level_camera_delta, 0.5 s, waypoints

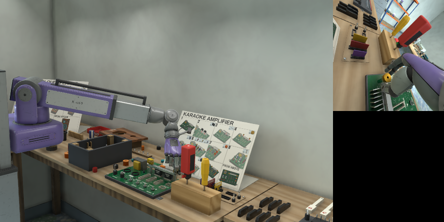R 58 573 1506, -1 100 1, 16 1 -99, 30, tips 15 25 122, 24 70 123, 6 70 123, -8 30 73, -18 31 65. Base. Camera 646, 1 21 98, 100 -3 0

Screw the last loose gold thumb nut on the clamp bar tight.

R498499500501380498500t500500500i500500500m500501500r499502505l499502506 B500500500
